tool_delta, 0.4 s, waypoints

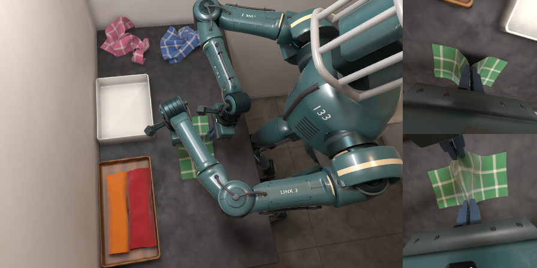R 92 972 445, -28 96 -4, -16 0 99, 4. L -13 970 427, 10 100 1, -16 0 99, 4. Camera 1063, 5 91 42, 100 -6 0

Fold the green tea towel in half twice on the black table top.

R505490477501497500499 L497489477500499500502
